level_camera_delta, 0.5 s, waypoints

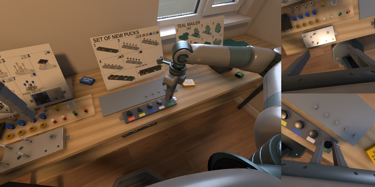R 157 506 417, 0 100 0, 65 0 76, 27. L -381 300 155, 0 100 0, 96 0 30, 128. Camera 1314, 0 76 65, 100 0 0

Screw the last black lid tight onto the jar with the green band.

R500508497500496500489 L500500500500500500500
